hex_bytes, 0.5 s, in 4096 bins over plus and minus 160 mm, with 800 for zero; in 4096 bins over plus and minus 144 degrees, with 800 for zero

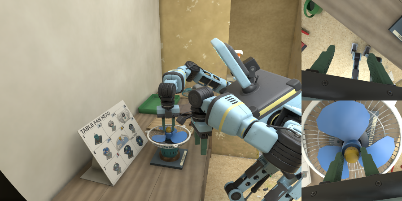R 62 514 1002, 0 100 0, 100 0 -1, 35. L 169 469 745, 1 100 0, -10 0 99, 66. Base. Camera 692, -2 33 94, 100 6 0

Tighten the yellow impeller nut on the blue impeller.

80680880B803802544AE6800800800800800800663800800800
